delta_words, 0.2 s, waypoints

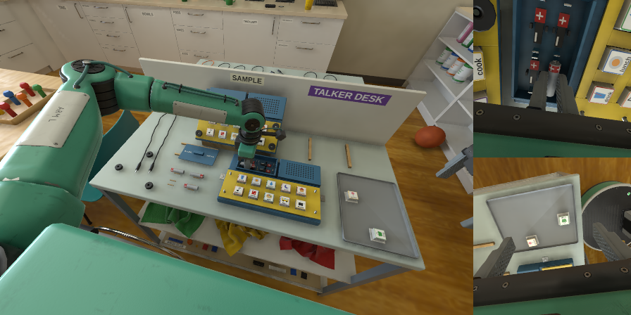R 459 357 199, -1 100 -1, -26 -1 -97, 110. L 40 530 426, 0 100 0, -25 0 -97, 13. Base. Camera 569, 0 76 65, 100 0 0

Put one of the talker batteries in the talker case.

R right 0 tipaway 0 L down 6 near 1 tipaway 0 close 5 B500500500
